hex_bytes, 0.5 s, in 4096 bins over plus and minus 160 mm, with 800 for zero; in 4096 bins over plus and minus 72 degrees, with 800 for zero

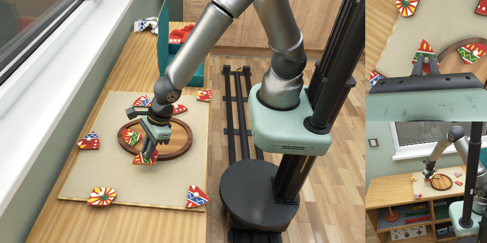R -108 655 583, -31 93 -18, -49 0 87, 15. Base. Camera 739, 0 67 74, 100 0 0

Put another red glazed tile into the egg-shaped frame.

682E8076D7557FE9AFFFF800800800
